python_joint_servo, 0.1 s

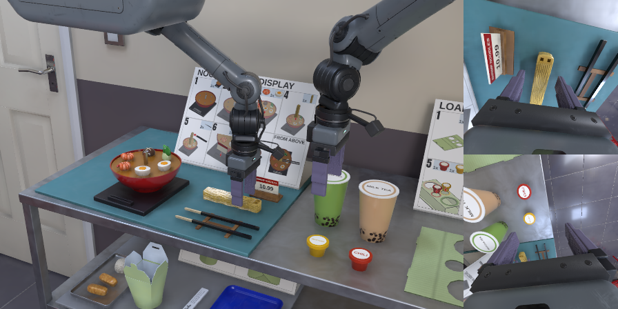R joints 86 63 -132 127 -52 -27 51, 269 -305 1079, 0 0 -100, -100 -7 0, 94. L joints 58 -9 -121 49 -51 -9 -112, 401 -35 905, 0 0 -100, -100 -7 0, 62. Torso joints 717. Base. Camera -658 -633 1556, 78 47 -40, 52 -86 1
right.servo_j([1.499, 1.100, -2.299, 2.215, -0.906, -0.469, 0.895])
right.gripper.move(0.094)
left.servo_j([1.011, -0.161, -2.117, 0.852, -0.892, -0.152, -1.957])
left.gripper.move(0.062)
torso.move(0.717)
base.move(0.000, 0.000, 0.000)

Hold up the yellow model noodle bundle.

right.servo_j([1.501, 1.100, -2.299, 2.217, -0.908, -0.467, 0.895])
left.servo_j([0.957, -0.189, -2.111, 0.748, -0.871, -0.146, -2.020])
torso.move(0.716)
